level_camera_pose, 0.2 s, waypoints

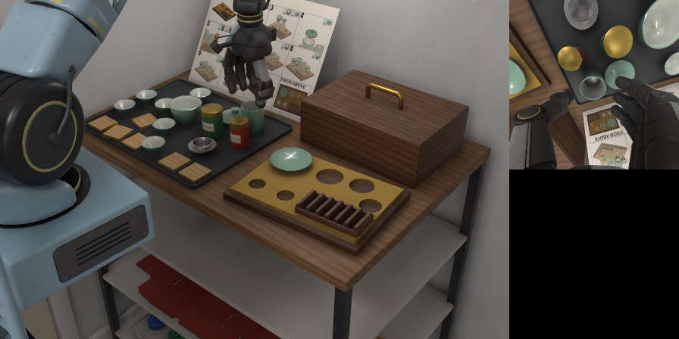R -29 719 1420, -1 100 4, -45 -4 89, 68, tips 0 -47 176, 30 44 178, 0 45 178, -30 44 178. Base. Camera 838, -2 56 83, 100 3 0
R493680605499600504455496589068t500500500i500500500m500500500r500500500 B500500500

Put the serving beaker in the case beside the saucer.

R493681605498600504455496589068 B501500500
